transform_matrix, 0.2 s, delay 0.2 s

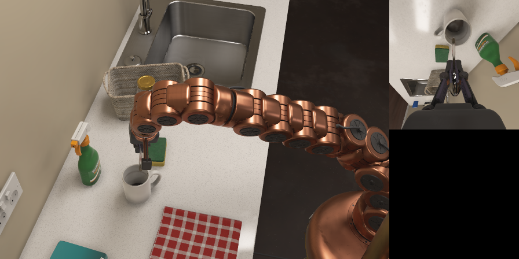R 522 506 195, 33 -3 -94, 38 92 10, 5. Camera -269 870 1263, 54 -37 -76, -55 -84 2
matrix: -0.862 0.385 0.330 0.522 0.397 0.917 -0.032 0.506 -0.315 0.103 -0.943 0.195; gripper: 0.005

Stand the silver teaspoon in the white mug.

matrix: -0.920 0.206 0.333 0.527 0.196 0.979 -0.064 0.532 -0.339 0.006 -0.941 0.194; gripper: 0.000
